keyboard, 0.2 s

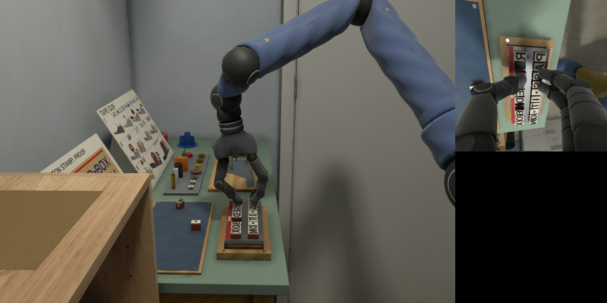R 39 441 1046, 17 99 -1, 98 -17 -4, 21, tips 0 -20 174, 15 24 178, -15 23 178. Base. Camera 523, 0 29 96, 100 1 0

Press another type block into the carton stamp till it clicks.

> a1 f2 z10 thumb 0 -3 1
